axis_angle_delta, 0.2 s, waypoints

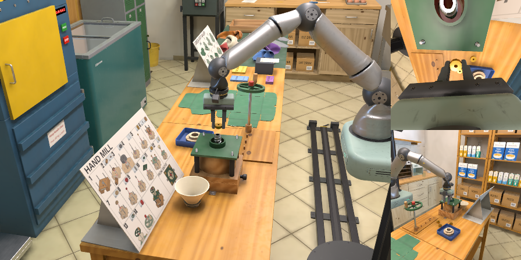R 610 129 168, 0 0 -100, 99 13 0, 27. Base. Camera 382 1473 851, 20 -87 -46, -98 -22 -2

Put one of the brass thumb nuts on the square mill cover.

position: -1.7 3.9 2.5; rotation: 0.00 0.00 1.00 21.5; gripper: 0.0
